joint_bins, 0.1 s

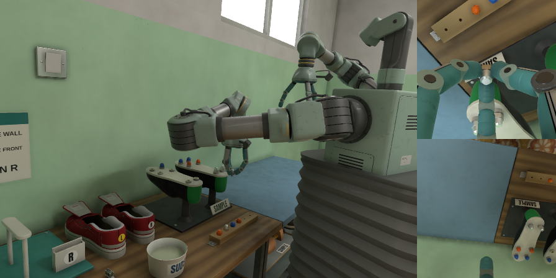R joints 116 21 -75 105 -110 135 131, 379 -60 444, 0 0 -100, 0 100 0, 142, tips 0 -82 147, 71 41 147, -71 41 147. L joints 72 54 -64 129 -141 133 134, 385 249 203, 0 0 -100, -35 94 0, 12, tips 0 14 146, 12 -7 146, -12 -7 147. Torso joints 366. Base. Camera -408 834 483, 84 -51 -17, -50 -86 6

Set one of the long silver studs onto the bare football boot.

128 128 128 128 128 128 128 255 128 128 128 128 128 128 128 128 128 126 133 131 114 126 128 138 0 128 128 128 128 128 128 128 128 128 128 128 128 128
